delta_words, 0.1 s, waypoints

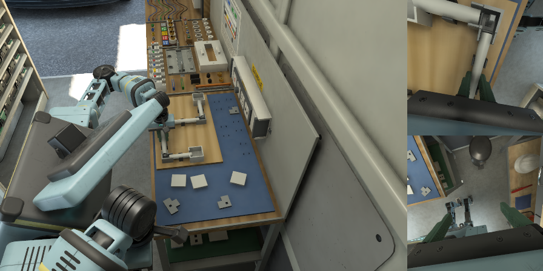R -124 670 266, 0 100 0, 14 0 -99, 110. L -170 962 909, 1 100 1, -99 1 -15, 19. Base. Camera 1009, 0 72 69, 100 -1 0

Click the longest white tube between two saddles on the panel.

R right 1 away 1 L down 2 tipaway 0 open 3 B500500500
